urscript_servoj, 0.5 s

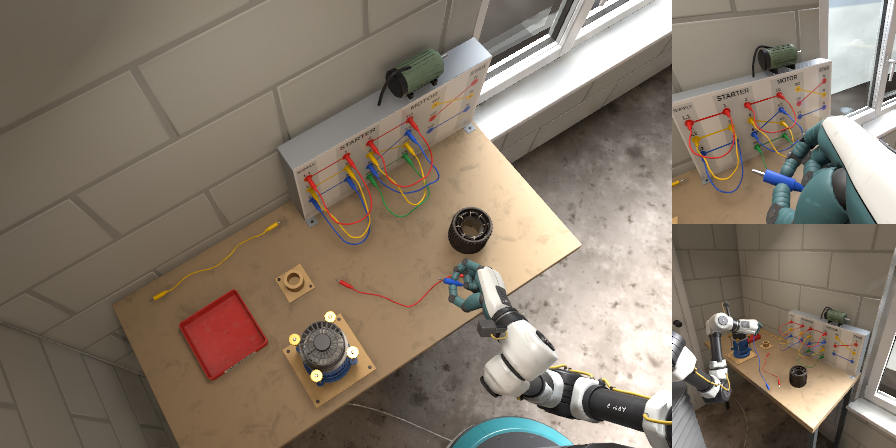R joints 19 11 131 -38 -101 80, 433 -392 325, 71 -17 -69, -5 -98 19, 1, tips 18 34 106, 19 56 108, 7 45 62, -10 43 56, -22 42 51. Torso joints 422. Base. Camera 539 -29 1418, 13 -37 -92, -97 -22 -5
servoj([0.3391, 0.1979, 2.2818, -0.6554, -1.7614, 1.4025])
rq_move(252)
set_thumb([0.018, 0.034, 0.106])
set_index([0.019, 0.056, 0.108])
set_middle([0.007, 0.045, 0.062])
set_ring([-0.010, 0.043, 0.056])
set_little([-0.022, 0.042, 0.051])
set_torso([0.422])
set_base([0.000, 0.000, 0.0000])

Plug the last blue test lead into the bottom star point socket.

servoj([0.3436, 0.1891, 2.2792, -0.6623, -1.7590, 1.3958])
rq_move(255)
set_thumb([0.018, 0.039, 0.104])
set_index([0.019, 0.051, 0.105])
set_middle([0.007, 0.045, 0.063])
set_little([-0.021, 0.041, 0.051])
